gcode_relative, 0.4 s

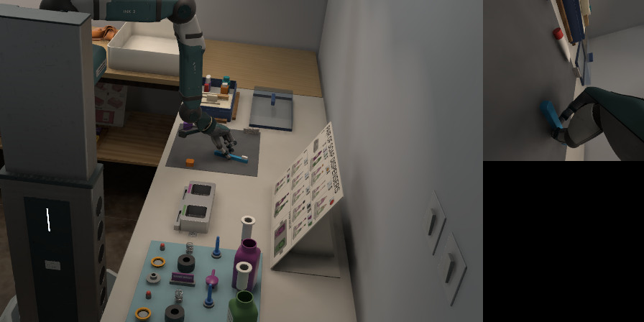R 300 -494 18, -24 -53 -81, 91 -42 0, 3, tips 16 32 124, 17 56 126, 6 44 72. Base. Camera -1446 -551 1026, 86 1 -51, 6 -99 10

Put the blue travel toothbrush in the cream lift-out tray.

G91 G1 X-0.7 Y-0.9 Z-0.9 A5.6 B-2.7 C-5.3 S0.0
M100 (middle) 0.0 0.1 -3.6
